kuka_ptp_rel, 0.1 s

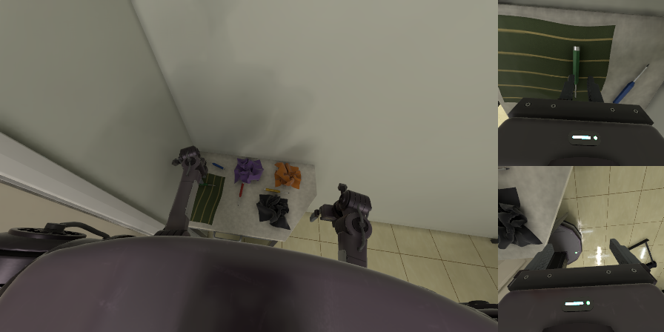R joints -19 -3 10 113 3 -94 -13, 345 -277 905, 0 0 -100, 0 -100 0, 110. L joints 10 -1 10 75 22 -84 57, 485 310 843, 0 0 -100, 100 -2 0, 24. Torso joints 900. Base. Head 9 57. Camera 122 11 1598, 53 8 -84, 15 -99 0

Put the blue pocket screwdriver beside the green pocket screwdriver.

R: PTP_REL {A1 -0.07, A2 -0.01, A3 -0.01, A4 0.08, A5 0.00, A6 0.01, A7 0.00}
L: PTP_REL {A1 3.06, A2 0.08, A3 -0.64, A4 -3.96, A5 -1.71, A6 1.19, A7 -1.10}
L: GRIP(27.9)
